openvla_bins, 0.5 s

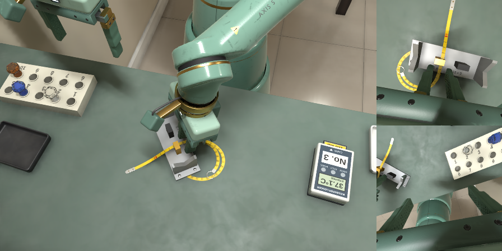R -181 -152 571, 6 48 87, -92 -31 23, 110. L -3 29 628, -11 55 83, -39 -79 47, 24. Camera 586, -6 -48 -87

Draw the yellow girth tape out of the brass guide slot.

128 128 128 128 128 128 255 128 128 128 128 128 128 1
